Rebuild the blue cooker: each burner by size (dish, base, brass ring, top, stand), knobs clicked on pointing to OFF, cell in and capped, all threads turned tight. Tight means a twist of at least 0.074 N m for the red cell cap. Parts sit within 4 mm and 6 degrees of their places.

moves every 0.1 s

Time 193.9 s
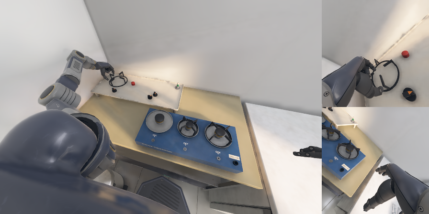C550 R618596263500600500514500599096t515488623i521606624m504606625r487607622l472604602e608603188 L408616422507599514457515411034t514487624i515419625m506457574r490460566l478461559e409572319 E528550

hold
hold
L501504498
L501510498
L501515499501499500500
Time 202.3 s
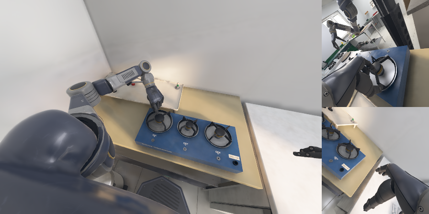C550 R618596263500600500514500599096t515488623i521606624m504606625r487607622l472604602e608603188 L493623347508599485453517587026t515481624i516426626m506455563r490457556l478458551e424576329 E528550

L499497499t500502500i500497500
Lt500503500i500496500
L500496499
L500490499t500502500m500500501r500501501l500500501e501491503
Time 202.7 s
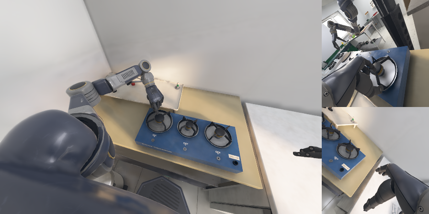C550 R618596263500600500514500599096t515488623i521606624m504606625r487607622l472604602e608603188 L493623347508598485453518586031t515485624i516422626m506455563r490457556l478458551e424576329 E528550

L500484499m500501505r500502504l500501504
L499484499m500500506r500501504l501503504
L499486499m500500506r500501507l500501504
L499491499m500500506r500501505
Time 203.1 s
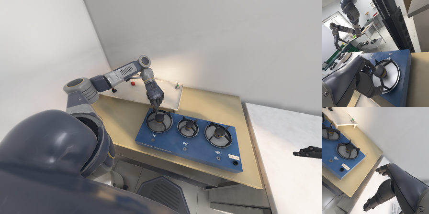C550 R618596263500600500514500599096t515488623i521606624m504606625r487607622l472604602e607603188 L493616347509598485453518586032t515486624i516421626m506456569r490459560l478461555e423572330 E528550

Lm500501505r500500504l500500502
Lr500500502
Lr500500502l501500502
hold
Ll500500502
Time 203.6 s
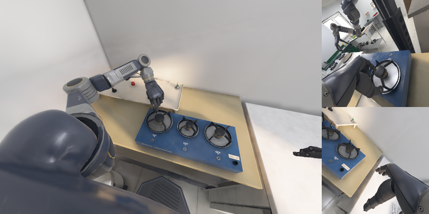C550 R618596263500600500514500599096t515488623i521606624m504606625r487607622l472604602e608603188 L493615347509598485453518587032t515486624i516421626m506457574r490459565l479460558e423572330 E528550

Lt500501500i500498500m500500501
Lt500506501i501492501m499499512
Lt500515501i504485501m498485535
Lt500522500i505479499m499463547
Lt500520498i506481498m501442538
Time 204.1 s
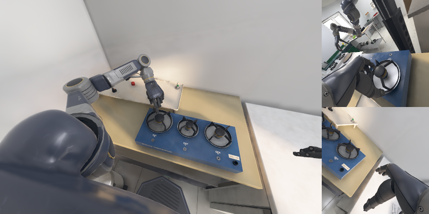C550 R618596263500600500514500599096t515488623i521606624m504606625r487607622l472604602e607603188 L493615347508598485453518586060t515500625i519406627m505444608r490459566l478460559e423572330 E528550

Li505488498m502457518l501500501
Lm501472502
Lm500488499
hold
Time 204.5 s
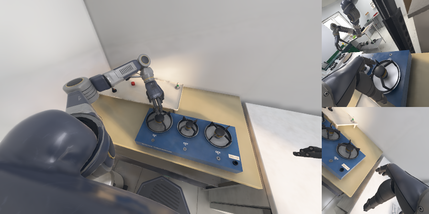C550 R618596263500600500514500599096t515488623i521606624m504606625r487607622l472604602e608603188 L493615347509598485453518587096t515512623i524394624m506397626r490459566l479460560e423572330 E528550

L500497499t500493501i500512501m500510499
L500493499t500489501i500516501m500511499
L498489503501499501500t500485501i500514501m500511500
L496487509501497501500t500487500i500512500m500512500
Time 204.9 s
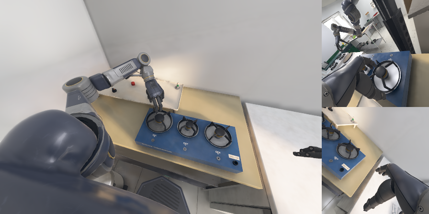C550 R618596263500600500514500599096t515488623i521606624m504606625r487607622l472604602e607603188 L493613348508599485452517586079t515501624i524409625m506405625r490459566l479460560e423571330 E528550

L494489518502494501500t500488500i500512500m500512500
L492494526503491502500t500487500i500511500m500512500e503490503
L491499531504488502500t500488500i500505500m500511500e503491503
L490502533504488503500t500496500i500505500m500505500e504492503
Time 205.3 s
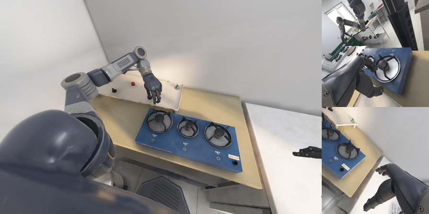C550 R618597263500600500514500599096t515488623i521606624m504606625r487607622l472604602e607603188 L490610359507599490441512580050t515486624i524421626m506420625r490459566l479460560e424568331 E528550

L490504534504488503500t500497500m500504500e507495504
L490504533504488503500t500501500i500501500m500501500e509495506
L490507532504488503500t500493499i500503499m500504499r500500499l500500499
L491510531504488503500t500499500i500502500m500501500r500500501l500501500
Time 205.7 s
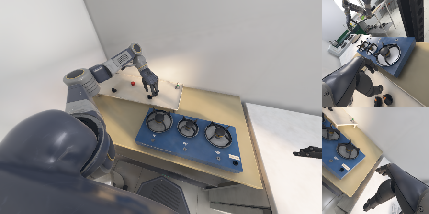C550 R618596263500600500514500599096t515488623i521606624m504606625r487607622l472604602e608603188 L486612373504600495429506570045t515484624i524424625m506424625r490459566l479460560e427565333 E528550

L492512528503490503500t500492499i500505499m500504499r500500499l500500499
L493516522502492503500t500501500i500499500m500499500r500500501l500500501
L496517515502495502500
L497516507502497501500m500498501
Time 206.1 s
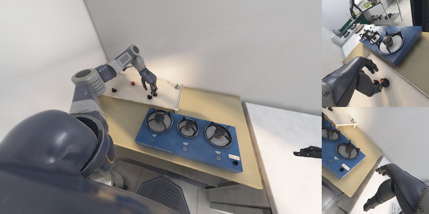C550 R618596263500600500514500599096t515488623i521606624m504606625r487607622l472604602e608603187 L483619385500600499419501558040t515480624i524426625m506425624r490460566l479461560e432567335 E528550

L499513502
L499509500
L500504499
hold
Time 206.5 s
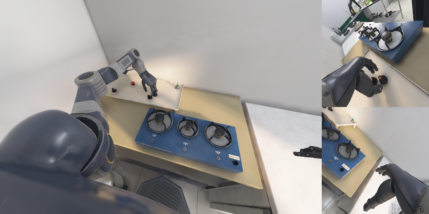C550 R618596263500600500514500599096t515488623i521606624m504606625r487607622l472604602e608603187 L482623386500600500418500557042t515482624i524425625m506424625r490460566l479461560e433569335 E528550

L500500498
hold
hold
L499499499
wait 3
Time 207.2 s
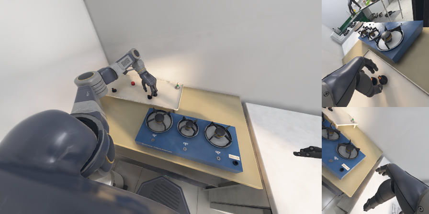C550 R618596263500600500514500599096t515488623i521606624m504606625r487607622l472604602e608603187 L482624386500600500418500557042t515482624i524425625m506424625r490460566l479461560e433569335 E528550

L499505499500498500500e500499500
L499511499500497500500
L499517499500497500500
L499520499t500496500i500503500m500504500
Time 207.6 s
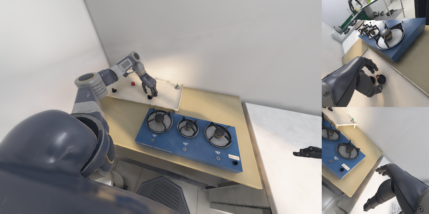C550 R618597263500600500514500599096t515488623i521606624m504606625r487607622l472604602e607603188 L482629386500600500416500555042t515482624i524425625m506424625r490460566l479461560e432571334 E528550

L499516499t500495500i500504500m500505500
L500509499m500505500
L500504499t500496500i500504500m500505500
Lt500497500i500504500m500505500
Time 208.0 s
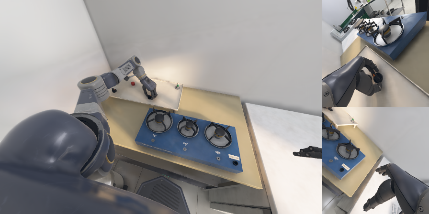C550 R618597263500600500514500599096t515488623i521606624m504606625r487607622l472604602e607603187 L482634386500600500416500554032t515477624i524429625m506430625r490460566l479461560e433573334 E528550

Lt500497500m500505500
L499500499t500502500i500504500m500500499
Lm500499499
Li500501500
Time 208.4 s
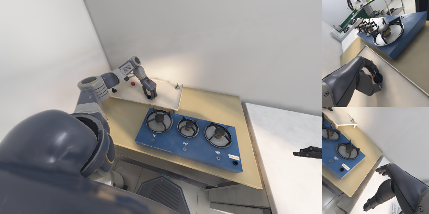C550 R618597263500600500514500599096t515488623i521606624m504606625r487607622l472604602e607603188 L482634386500600500416500554030t515478624i524433625m506432625r490460566l479461560e433574334 E528550

Lt501492499m500504500r500500499l500500499
Lt501487498i499502500m500507499r500500497l500500497
L500498499t501491498i499503499m500505499l501500497
L500492499t500491498i499505498m500505498r500500497
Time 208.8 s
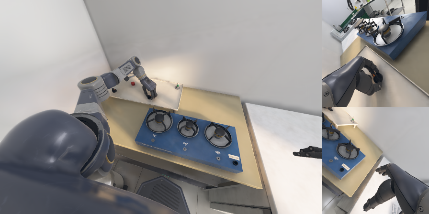C550 R618597263500600500514500599096t515488623i521606624m504606625r487607622l472604602e607603187 L482634386500600500416500554027t516475624i523432625m506433625r490460564l479461558e433574334 E528550

L500484498t500490498i499506498m500506498r500500497l501499498
L500473495t500488498l500500498
L500463491500499500500r500500497l500500498e487483496
L502463478500497500500t501488497i500506499r500500497l500500498e476483491
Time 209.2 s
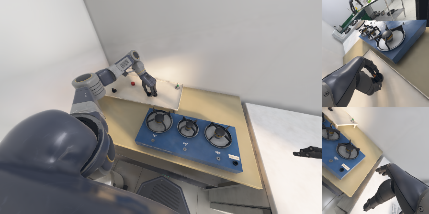C550 R618597263500600500514500599096t515488623i521606624m504606625r487607622l472604602e607603187 L482623384500600500416499554026t515475624i523433625m506435625r490460561l479460555e429569333 E528550

L504469465500495500500t501488497m500505498l500499498e467488484
L505481456500494500500t501487496i499507498r500499497l500499498e464496478
L505492451499493500500t501485496i499509498m500506498l500499498e466503475
L506497449499493500500t501484496m500507498l500499498e469504474
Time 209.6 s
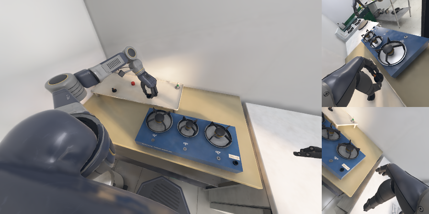C550 R618596263500600500514500599096t515488623i521606624m504606625r487607622l472604602e608603188 L484614367499600500411499546025t515474624i524433625m506435625r490459558l479459553e414566324 E528550

L506499449500493500500r499499499e473502475
L506500448499493500500m500507497r499499499l500499499e476503475
L506500448499493500500e478502475
L506500449500494500500e482500477
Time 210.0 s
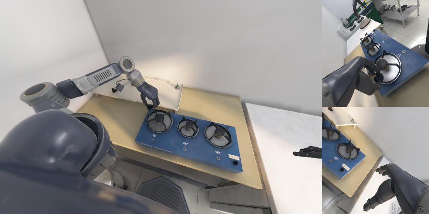C550 R618596263500600500514500599096t515488623i521606624m504606625r487607622l472604602e608603188 L487614344498600500407498536025t515474624i524433625m506435625r490458556l478458551e403567313 E528550

L506499449500494500500e484497478
L506500449499493501500
L506501449499493501500
L506504451500494500500
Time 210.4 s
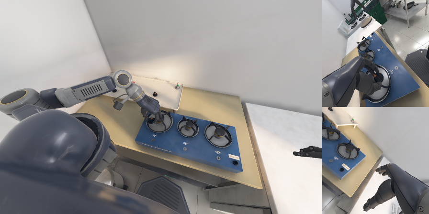C550 R618596263500600500514500599096t515488623i521606624m504606625r487607622l472604602e608603188 L490614322497600500403497526025t515474624i524433625m506435625r490458556l478458551e396565303 E528550

L505510456500494500500e491498484
L503516467499496500500e495499490
L501520479499497500500
L500517490
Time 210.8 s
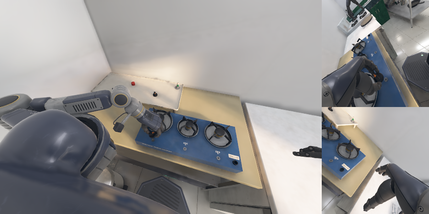C550 R618597263500600500514500599096t515488623i521606624m504606625r487607622l472604602e608603188 L491621308496600499402497519025t515474624i524433625m506435625r490458556l478458551e393566298 E528550

L500512497
hold
L499502499
hold
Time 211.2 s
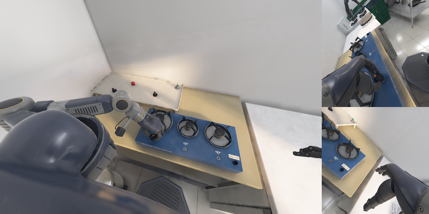C550 R618596263500600500514500599096t515488623i521606624m504606625r487607622l472604602e608603188 L492624307496600499402497519025t515474624i524433625m506435625r490458556l478458551e393568298 E528550

hold
hold
L500503500500500501500
L501507501500500503500
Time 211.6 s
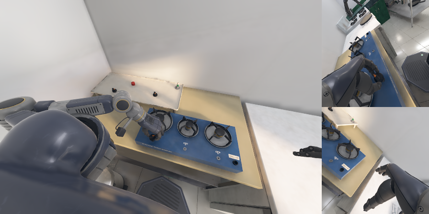C550 R618596263500600500514500599096t515488623i521606624m504606625r487607622l472604602e608603188 L492625307495600499402496519025t515474624i524433625m506435625r490458556l478458551e394568298 E528550

L502511501499500503500
L501513501499500503500
L500513500
L499510499
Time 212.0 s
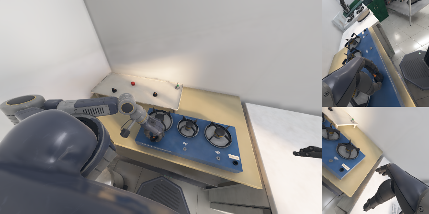C550 R618597263500600500514500599096t515488623i521606624m504606625r487607622l472604602e608603188 L492631308492600498402492519025t515474624i524433625m506435624r490458556l478458551e396569302 E528550

L499507499
L499507499t503483496i498509498m500506498r500499499
L499507500
hold
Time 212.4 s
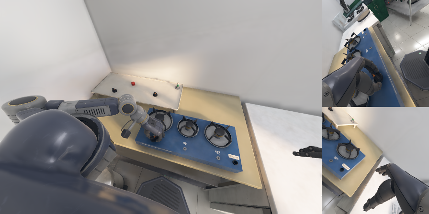C550 R618597263500600500514500599096t515488623i521606624m504606625r487607622l472604602e608603188 L492632308492600498402493519025t515475624i524433625m506436624r490457556l478458551e396570303 E528550

hold
Lt502482495i499507498
L498504499
L498500499
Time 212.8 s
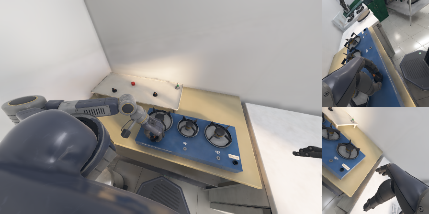C550 R618597263500600500514500599096t515488623i521606624m504606625r487607622l472604602e608603188 L492631308492600498402492519025t515474624i524433625m506435624r490457556l478458551e396570303 E528550

L499495499
L499488499
L499483499t501485496m500507497e498489500
L499485499
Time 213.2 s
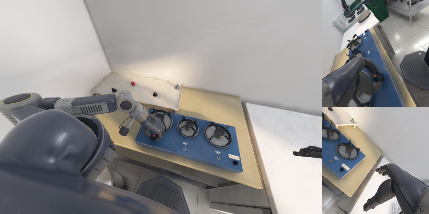C550 R618596263500600500514500599096t515488623i521606624m504606625r487607622l472604602e608603188 L492626308492600498402492519024t515473624i524433625m506435625r490457556l478458551e396567302 E528550

L500490498
L500495499t501487497m500506498
L499498500t501490498i499506499m500505499
hold
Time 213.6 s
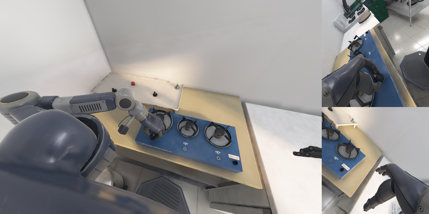C550 R618596263500600500514500599096t515488623i521606624m504606625r487607622l472604602e608603188 L492624308492600498402492519025t515474624i524433625m506436625r490457556l478458551e396566303 E528550

Lm500504498
hold
hold
L500503499500500501500
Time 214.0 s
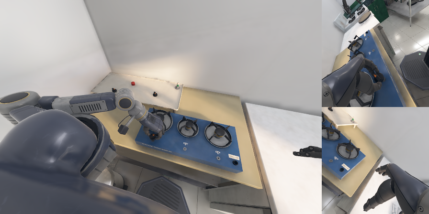C550 R618596263500600500514500599096t515488623i521606624m504606625r487607622l472604602e608603188 L492624308492600498402492519025t515474624i524433625m506436624r490457556l478458551e396566303 E528550

L500507499500500503500
L500512500500500504500
L500514500500500503500
L500513499
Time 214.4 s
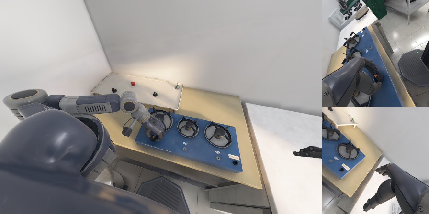C550 R618596263500600500514500599096t515488623i521606624m504606625r487607622l472604602e608603188 L492630308487599498403488519024t515474624i524433625m506436624r490457556l478458551e398567306 E528550

L499510499500500501500
L499507499
L500505499t500488497i499507498m500506498
L500503499
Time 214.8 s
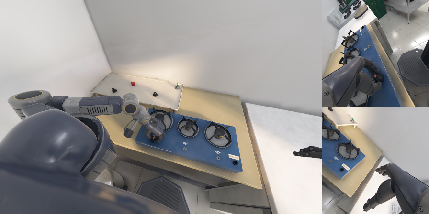C550 R618596263500600500514500599096t515488623i521606624m504606625r487607622l472604602e608603188 L492632308486599497403487519024t515474624i524434625m506437624r490457556l478458551e399568307 E528550

Lt501486497
Lt501483496i499507499m500506499
Lt501481495i499508498m500507498
Lt501486497i499506499m500505499
L499501500t500496499i499502499m500502499
Lt500501500i500499500m500499500
L499502500t500503500i500498500m500497500
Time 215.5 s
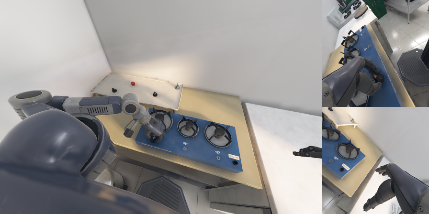C550 R618597263500600500514500599096t515488623i521606624m504606625r487607622l472604602e608603188 L492632308486599497403487519025t515475624i524434625m506437624r490457556l478458551e399568307 E528550

Lt500503500i500497500m500496500
Lt500504500i500495500m500495500
L499499499500500498500t500504500i500494500m500493500r500502504l501502503
L496495497501500492500t500504500i500496500m500494501r500501504l500501503
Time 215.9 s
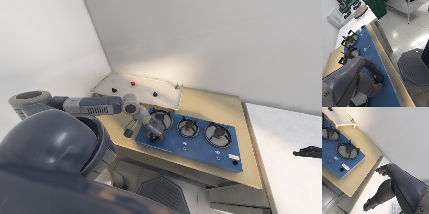C550 R618596263500600500514500599096t515488623i521606624m504606625r487607622l472604602e608603188 L492633308487599497403488519035t515479624i524428625m506431624r490458556l478458552e398569306 E528550

L494491495502504487500t500501500r500502507l500501504e481507463
L495493495501521490500m500498500l500501502
L498498498501539496500m500499500r500500504l501502504
L501500501500547499500r500500502l501501504
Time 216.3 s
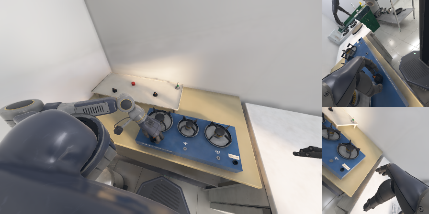C550 R618596263501600500514500599096t515488623i521606624m504606625r487607622l472604602e608603189 L491630307500600500412500548039t515481624i524427625m506427625r490460563l478460556e397572303 E528550

L501500501500549500500t500496500i500503500m501503500r500500503l501501504e533501547
L500500500500550500500t500495500i500509500m501504500
L500499499500546500500i500506500m500504500l500500501e538496541
L500499498500528500500t500496500i500504500m500504500
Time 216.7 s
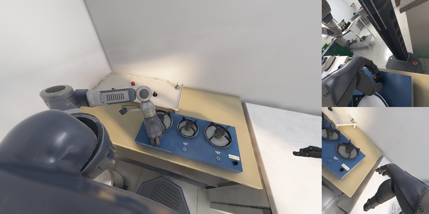C550 R618597263500600500514500599096t515488623i521606624m504606625r487607622l472604602e608603188 L491630307500600500467500594030t515476624i524433625m507430625r490460566l479461560e411572321 E528550

Lt500496500i500503500m500504500
Lm500504500
Lt500496500i500504500m500504500
L499500500500500500500t500496500i500504500m500504500
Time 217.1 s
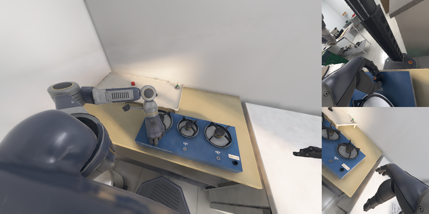C550 R618596263500600500514500599096t515488623i521606624m504606625r487607622l472604602e608603188 L491630307500600500474500597023t515473624i524436625m506434625r490460566l479461560e413572323 E528550

Lt500496500i500504500m500504500
Lt500496500i500504500m500504500
Lt500496500i500504500m500504500
Lt500496500i500504500m500504500
